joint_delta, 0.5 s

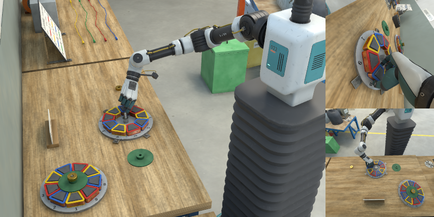R joints -1 60 73 101 -57 -104, 401 -550 30, 37 -17 -91, 42 91 1, 31, tips 14 15 124, 14 77 125, 6 45 63, -10 43 56, -22 42 51. Torso joints 444. Base. Camera 1057 851 1093, -43 -70 -57, -85 52 0

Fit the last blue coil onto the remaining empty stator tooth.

R451571567555534545515t501488500i500511500m500499506r500499502l500499501 B500500500
